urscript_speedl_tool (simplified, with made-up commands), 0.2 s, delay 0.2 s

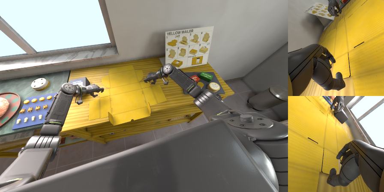R 41 596 489, -18 98 11, -98 -19 9, 16, tips 13 19 91, 14 60 92, 5 37 62, -8 34 55, -18 33 50. L -326 596 387, 9 98 19, -79 19 -58, 16, tips 14 -19 91, 14 -60 91, 5 -36 62, -8 -33 55, -18 -33 50. Base. Head -17 58. Camera 630, 0 85 53, 100 0 0

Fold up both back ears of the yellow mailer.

right: speedl(in_tool([0.002, 0.000, -0.002, 0.00, 0.00, 0.00]), a=5)
right: rq_move(203)
right: set_thumb([0.000, 0.000, 0.000])
right: set_index([0.000, 0.000, 0.000])
right: set_middle([0.000, 0.000, 0.000])
right: set_ring([0.000, 0.000, 0.000])
right: set_little([0.000, 0.000, 0.000])
left: speedl(in_tool([0.002, 0.000, -0.002, 0.00, 0.00, 0.00]), a=5)
left: rq_move(203)
left: set_thumb([0.000, 0.000, 0.000])
left: set_index([0.000, 0.000, 0.000])
left: set_middle([0.000, 0.000, 0.000])
left: set_ring([0.000, 0.000, 0.000])
left: set_little([0.000, 0.000, 0.000])
set_base([0.000, 0.000, 0.00])
set_head([0.00, 0.00])
